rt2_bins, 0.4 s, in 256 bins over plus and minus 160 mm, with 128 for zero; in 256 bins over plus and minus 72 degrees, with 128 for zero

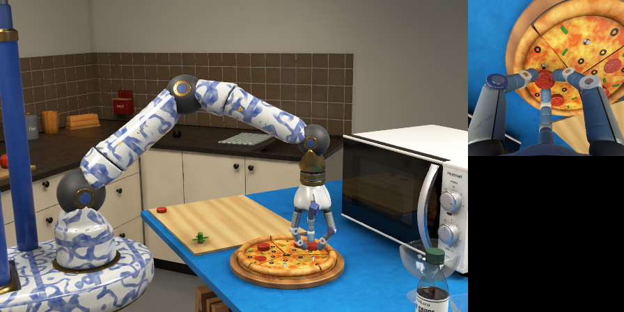R 552 -231 65, -1 0 -100, -49 87 0, 26, tips 0 -22 146, 17 10 146, -19 11 146. Base. Camera -159 -1321 579, 41 88 -22, 90 -43 -2

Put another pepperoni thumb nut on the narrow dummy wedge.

0 126 122 121 128 127 128 234 128 128 128 128 128 128 128 128 128 128 128 128
